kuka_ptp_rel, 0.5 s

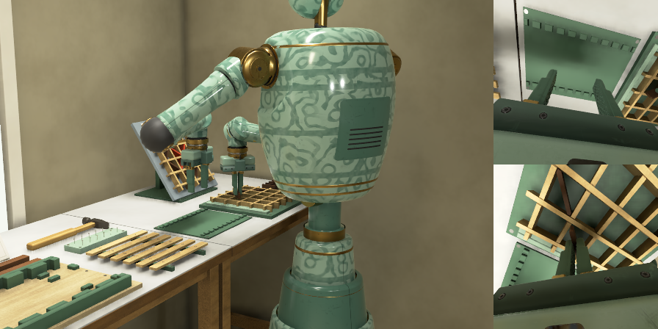R joints 34 -11 -58 76 65 -126 121, 360 89 55, -1 0 -100, -29 -96 0, 5. L joints 7 59 -31 135 89 -116 119, 272 286 113, 0 0 -100, 47 -88 0, 60. Torso joints 413. Base. Camera -1448 1177 569, 83 -52 -20, -53 -85 0

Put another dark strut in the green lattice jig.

R: PTP_REL {A1 -0.12, A2 0.22, A3 -1.70, A4 -3.71, A5 -3.64, A6 6.64, A7 -3.81}
R: GRIP(0.0)
